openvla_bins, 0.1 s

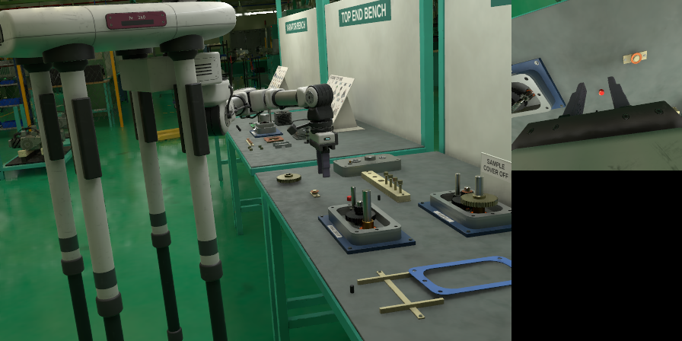R 202 3 1578, 9 97 22, -15 -21 97, 41. Base. Camera 1309, -9 -97 -23

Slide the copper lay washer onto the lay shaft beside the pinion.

124 129 146 128 128 128 94 128 128 128
